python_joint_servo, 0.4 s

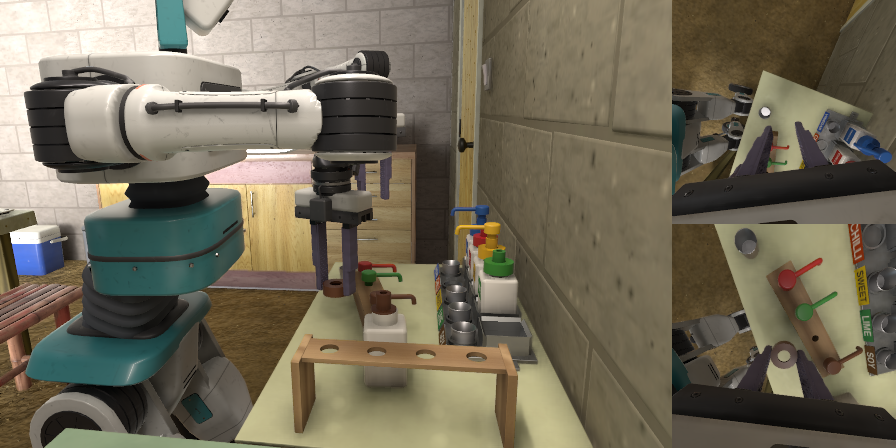R joints 90 8 -96 112 87 -85 43, 307 31 62, 0 0 -100, 87 -49 0, 46. L joints 111 61 -97 121 -75 95 -6, 372 251 183, 0 0 -100, 91 41 0, 42. Torso joints 328. Base. Camera 384 -769 359, -9 97 -23, 100 8 -3
right.servo_j([1.568, 0.137, -1.671, 1.953, 1.527, -1.478, 0.758])
right.gripper.move(0.046)
left.servo_j([1.946, 1.059, -1.694, 2.115, -1.308, 1.650, -0.096])
left.gripper.move(0.042)
torso.move(0.328)
base.move(0.000, 0.000, 0.000)

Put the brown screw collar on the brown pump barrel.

right.servo_j([1.637, 0.314, -1.615, 2.026, 1.619, -1.522, -0.229])
right.gripper.move(0.038)
left.servo_j([1.951, 1.059, -1.693, 2.112, -1.303, 1.653, -0.098])
torso.move(0.325)
